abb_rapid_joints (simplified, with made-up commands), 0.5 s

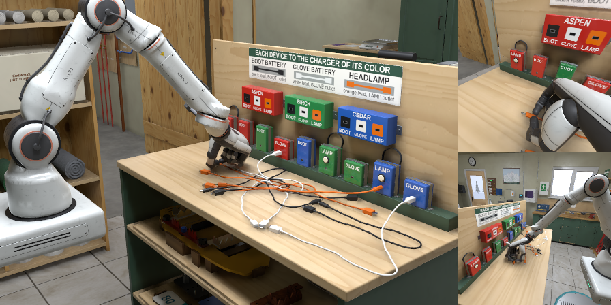R joints 8 28 113 -87 -36 110, 662 84 4, -4 44 -89, 99 13 2, 0, tips 25 52 154, 26 78 156, 9 62 92, -14 58 82, -30 59 74. Torso joints 516. Base. Camera -276 -1300 570, 55 78 -30, 81 -58 -2
MoveAbsJ [7.9,27.7,113.4,-87.1,-35.6,109.6], v10, fine, tool0;
g_MoveTo 0.0;
Set_thumb [24.8,52.5,153.9];
Set_index [26.2,77.5,156.1];
Set_middle [9.3,62.3,91.9];
Set_ring [-14.1,58.3,82.1];
Set_little [-30.5,58.8,74.4];
Set_torso [516.4];
Set_base [0.0,0.0,0.0];

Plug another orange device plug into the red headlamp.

MoveAbsJ [2.9,18.7,118.9,-88.3,-21.0,115.8], v100, fine, tool0;
Set_thumb [26.8,68.0,146.5];
Set_index [29.3,62.8,148.4];
Set_middle [9.4,64.2,88.1];
Set_ring [-14.3,60.7,78.8];
Set_little [-30.6,60.0,71.4];
Set_base [0.0,-0.1,0.0];
